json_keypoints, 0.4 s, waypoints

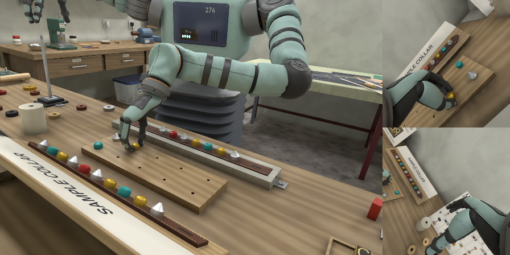R 441 -277 276, 0 0 -100, 100 0 0, 81, tips 13 -10 103, 18 89 104, 3 90 105. L 521 2 29, 0 0 -100, -97 26 0, 16, tips 12 -25 105, 20 -54 106, 6 -54 106. Camera 981 290 299, -87 -30 -39, -34 94 6
{"right": {"points": [441.0, -276.9, 396.1, 390.5, -276.9, 276.2, 491.1, -276.8, 276.0], "thumb": [12.6, -10.3, 103.3], "index": [17.8, 89.0, 104.3], "middle": [3.4, 89.6, 105.3]}, "left": {"points": [520.8, 1.6, 149.0, 503.1, 6.5, 29.0, 538.3, -2.9, 29.0], "thumb": [12.1, -24.9, 105.3], "index": [20.0, -54.0, 105.7], "middle": [5.7, -54.0, 105.6]}}

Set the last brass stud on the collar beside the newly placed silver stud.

{"right": {"points": [441.7, -277.0, 395.6, 391.1, -277.1, 275.8, 491.7, -277.1, 275.5]}, "left": {"points": [521.7, 1.7, 146.2, 511.9, 4.5, 26.2, 531.3, -0.7, 26.2], "thumb": [13.1, -35.6, 102.3], "index": [19.3, -48.8, 104.7], "middle": [4.8, -49.4, 104.5]}}
